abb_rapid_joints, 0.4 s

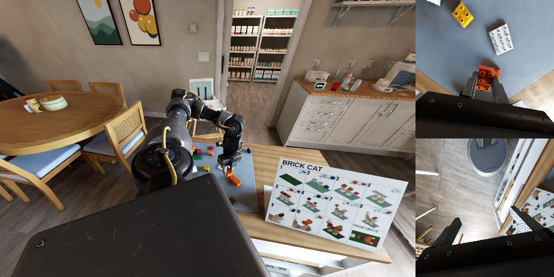R joints 126 22 -93 132 -74 32 -156, 364 -130 369, 0 0 -100, 0 100 0, 110. L joints 80 75 -99 118 -74 -11 43, 365 469 91, 0 0 -100, 100 1 0, 31. Torso joints 803. Base. Head 67 39. Camera 84 79 690, 30 72 -63, 92 -39 0
T_ROB_R: MoveAbsJ [126.2,22.3,-92.7,132.5,-74.1,31.9,-156.0], vmax, fine, tool0;
T_ROB_R: g_MoveTo 110.0;
T_ROB_L: MoveAbsJ [79.9,74.8,-98.8,118.3,-74.5,-11.0,42.8], vmax, fine, tool0;
T_ROB_L: g_MoveTo 30.5;
Set_torso [803.2];
Set_base [0.0,0.0,0.0];
Set_head [67.1,38.9];

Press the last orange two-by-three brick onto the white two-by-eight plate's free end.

T_ROB_R: MoveAbsJ [126.2,22.3,-92.7,132.5,-74.1,31.9,-156.1], vmax, fine, tool0;
T_ROB_L: MoveAbsJ [78.8,87.0,-97.3,116.6,-73.8,-8.5,46.4], vmax, fine, tool0;
T_ROB_L: g_MoveTo 0.0;
Set_base [-0.1,0.0,0.0];
